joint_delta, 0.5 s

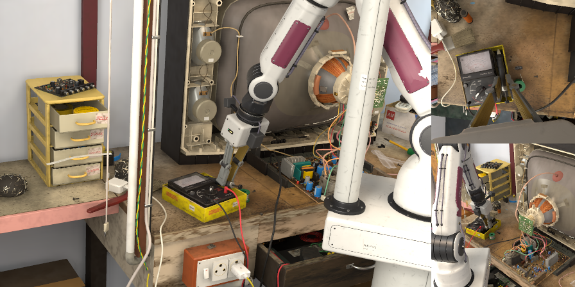R joints -83 30 125 -26 10 48, 103 475 824, 11 26 -96, 86 -50 -4, 14. Camera -1488 104 1556, 90 23 -37, 27 -96 7

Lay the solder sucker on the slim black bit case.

R500500500500500500515
